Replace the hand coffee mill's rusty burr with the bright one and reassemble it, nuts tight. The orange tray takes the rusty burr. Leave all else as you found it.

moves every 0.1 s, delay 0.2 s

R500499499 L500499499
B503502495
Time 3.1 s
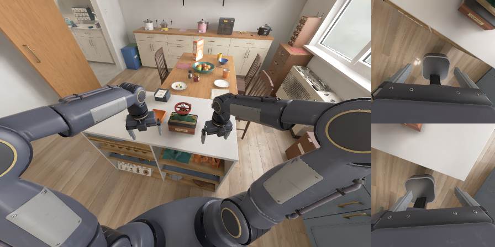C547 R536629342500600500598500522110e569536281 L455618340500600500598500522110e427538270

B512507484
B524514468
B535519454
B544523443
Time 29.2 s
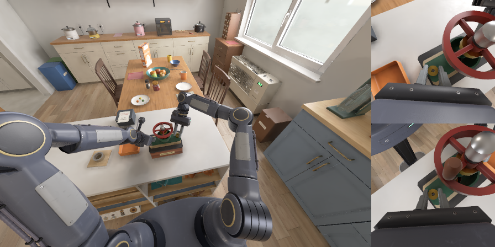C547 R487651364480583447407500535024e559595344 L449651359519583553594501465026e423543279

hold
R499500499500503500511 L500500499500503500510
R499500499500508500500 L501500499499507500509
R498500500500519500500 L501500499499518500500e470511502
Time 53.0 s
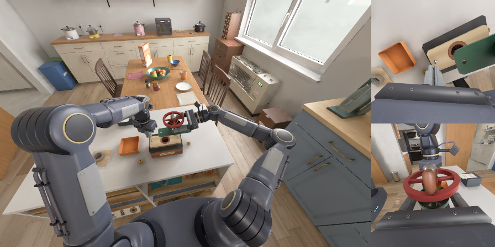C547 R485624364404521482481500598080e602611325 L451643358499600500595501468004e440547290

R548498508 L521504502
R535498506 L509501501501500499500
R521498503
R509498501
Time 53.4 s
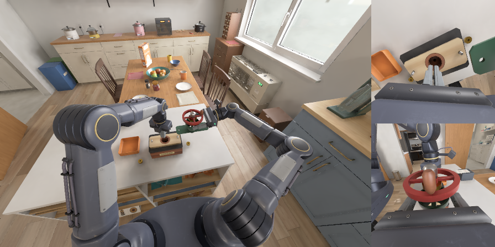C547 R509624369404521482481500598080e610611315 L467647361499600499595501468004e448550295

Re499506502
hold
hold
hold
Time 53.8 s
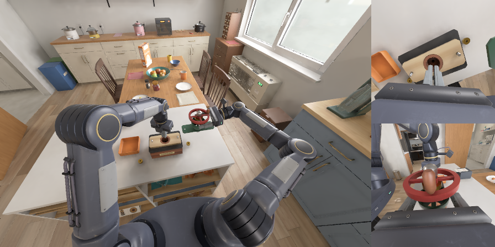C547 R515624370404521481481500598080e611612314 L468647361500600500595500468004e448550295

hold
R499497498
R498497498 L499499498
hold
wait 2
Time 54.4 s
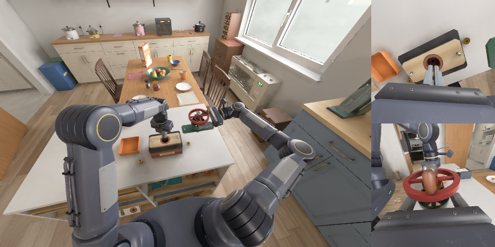C547 R515624370404521482481500598080e611612314 L468647361500600500595500468004e448550295

L500505499
L500513499
L500520499500499500500
L499522498
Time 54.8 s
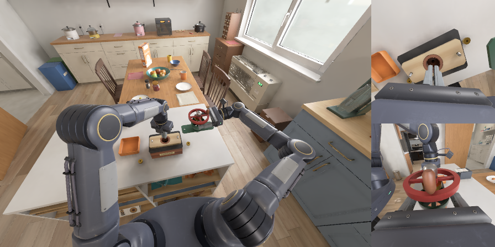C547 R515624370404521482481500598080e611612314 L468649361500600500595500468004e448550295

L499518498
L499512499
L500507499
L500504499500500500517
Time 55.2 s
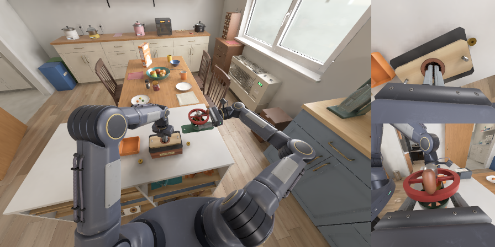C547 R515624370404521482481500598080e611612314 L468657361500600500595500469004e449553299

hold
hold
hold
hold
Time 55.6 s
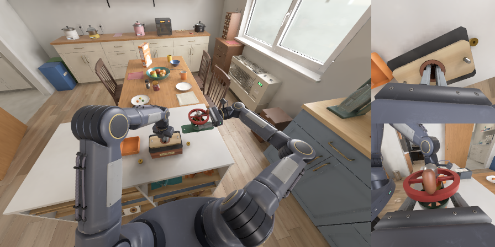C547 R515624370404521482481500598080e611612314 L468659361500600500595500469017e450555300

L499496499
L499492499
L499486499
L499480498
L498471498
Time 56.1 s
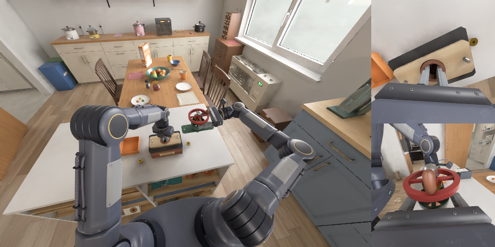C547 R515624370404521482481500598080e611612314 L468657361500600500595500469018e449553299

L495464499
L486464500
L475468500
L462486499
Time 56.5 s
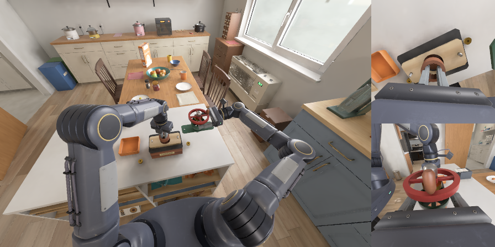C547 R515624370404521482481500598080e611612314 L467645361500600500595500469018e446549293

L452502499
L446514499
L444520499
L446522500
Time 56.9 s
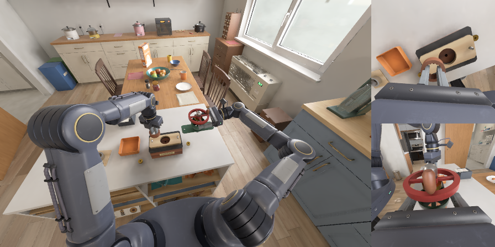C547 R515624370404521482481500598080e611612314 L452640361500600500595500469018e440547291

L446523500
L445523500e479514509
L446523499e479516509
L455525499e481517510
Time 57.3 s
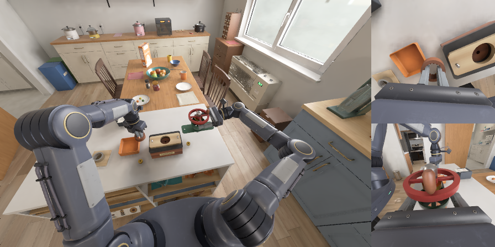C547 R515624370404521482481500598080e612612314 L426651362500600500595500469018e427553295

L467525499e484516511
L481520500e490513510
L492515499e496509507
L499508499e499505504
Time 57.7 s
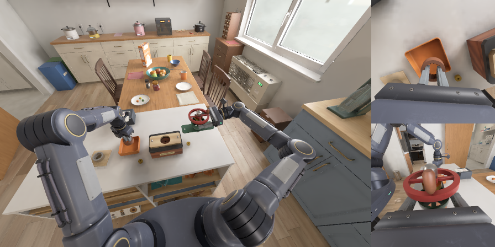C547 R515624370404521482481500598080e612612314 L410661362500600500595500469018e421558298

Le500502502
hold
hold
L500504499
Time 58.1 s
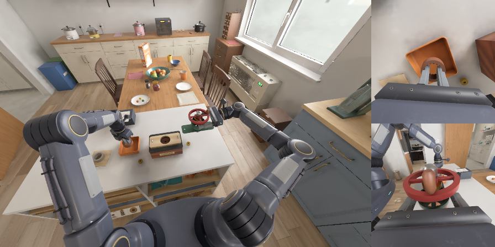C547 R515624370404521482481500598080e612612314 L407666362500600500595500469018e420560300

L500511499
L500517499501501499500
L500519499
L500515499
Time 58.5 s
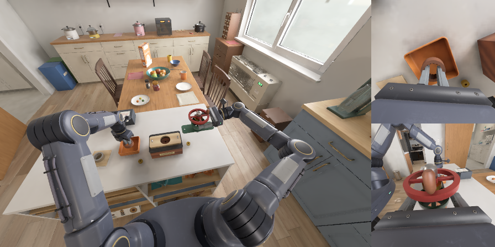C547 R515624370404521482481500598080e612612314 L408669362500600500595500469018e420561301

L501510499
L500505499
L499503498
hold
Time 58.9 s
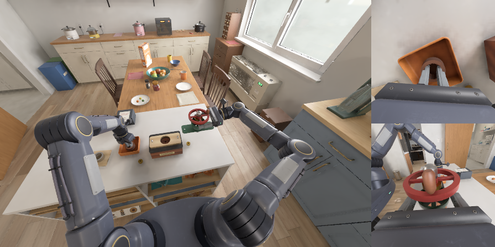C547 R515624370404521482481500598080e612612314 L408676362500600501595500468018e419565303

hold
L500499499500500500491
L500499499500500500491
L500498499500500500491
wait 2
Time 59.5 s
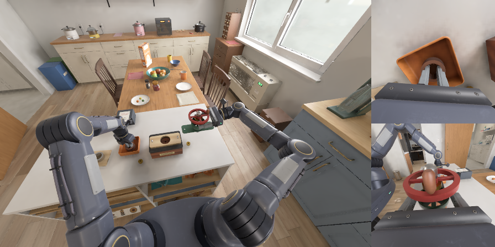C547 R515624370404521482481500598080e612612314 L408677362500600500595500468018e419566304

hold
L499499499
L499494499
L499487498
L498481497500500500503
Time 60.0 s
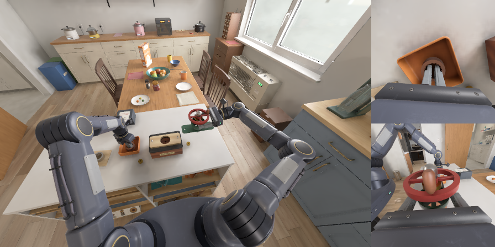C547 R515624370404521482481500598080e612612314 L408676362500600500595500468007e419565304

L493478496500499500503
L482484491500498500503
L471492486500496500503
L459495480500494500497
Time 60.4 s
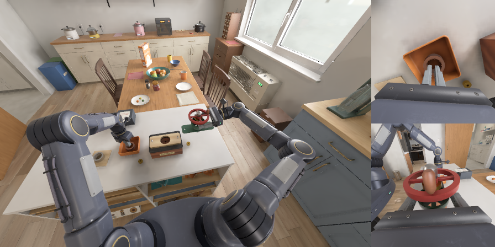C547 R515624370404521482481500598080e612612314 L406669361500600500595500469008e418562300

L451494476500493500500
L448494475500493499500
L449494475500493500500
L452494477500493500500
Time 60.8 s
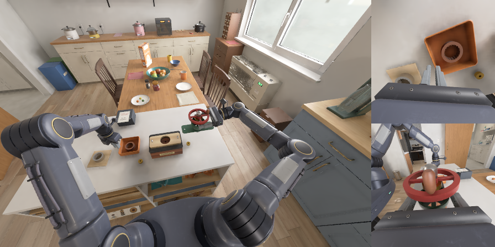C547 R515624370404521482481500598080e612612314 L390666354500600500597500476011e411560295

L460495480500494500500
L471497486500496500500
L482498491500498500500
L493499496
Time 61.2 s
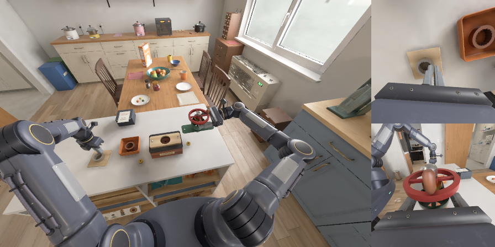C547 R515624370404521482481500598080e612612314 L370664344501600500599499486005e403560289

L498499498
hold
hold
hold
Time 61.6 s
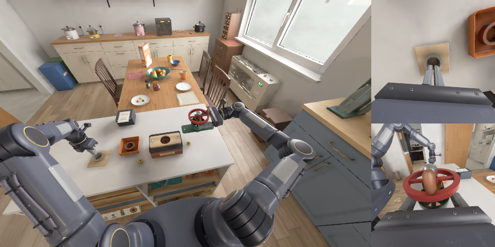C547 R515624370404521482481500598080e612612314 L366664342501600500599499488005e401561288

hold
hold
L501500499
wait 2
L500499499
L500500499
L500505499
L500513499
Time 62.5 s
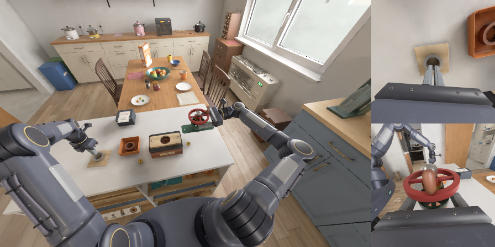C547 R515624370404521482481500598080e612612314 L366664342501600500599499488005e401561288

L500520499
L500523499500499501500
L500520498
L499513498
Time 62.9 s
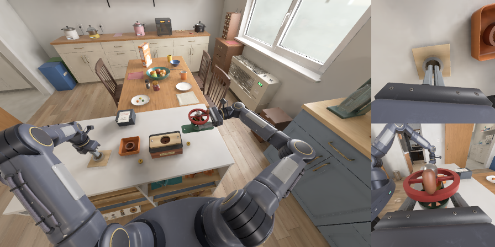C547 R515624370404521482481500598080e612612314 L366672342500600500599500488005e400565291

L499507499
L500504500500500500516
hold
hold
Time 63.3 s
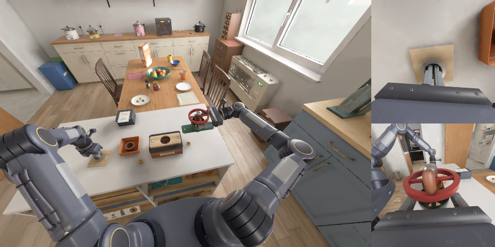C547 R515624370404521482481500598080e612612314 L366676342500600500599500489005e399567292

hold
hold
hold
L500499498
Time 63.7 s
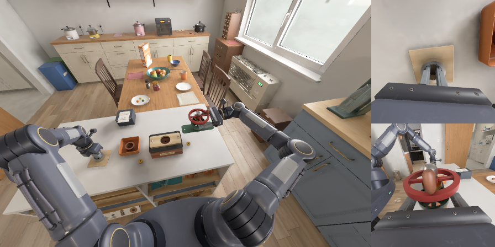C547 R515624370404521482481500598080e612612314 L366676342500600500599500489017e399567292

L500496498
L500492499
L500486500e505494499
L501481499e507491497
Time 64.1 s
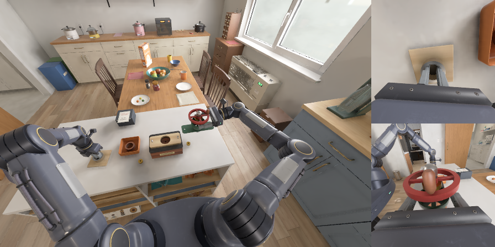C547 R515624370404521482481500598080e612612314 L366676342500600500599500489018e399567292

L505472500501501500500
L511465501
L524460504500501500500
L537462506500502500500
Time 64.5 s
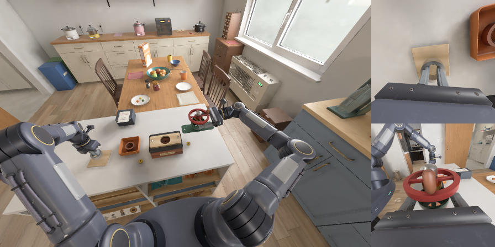C547 R515624370404521482481500598080e612612314 L368664343500600501599500488018e403560288

L548472507500503500500
L554481508500503500500
L557487510500503500500
L557490510500503500500
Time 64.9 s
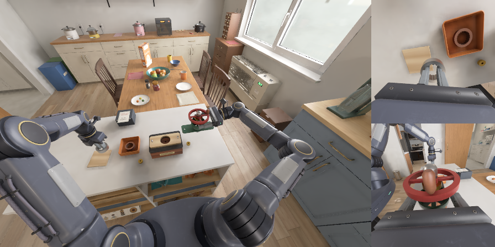C547 R515624370404521482481500598080e612612314 L388652346500600500599500484018e413550284

L557491509500503500500
L556490509500504500500
L556490509500504499500
L558490510500503499500
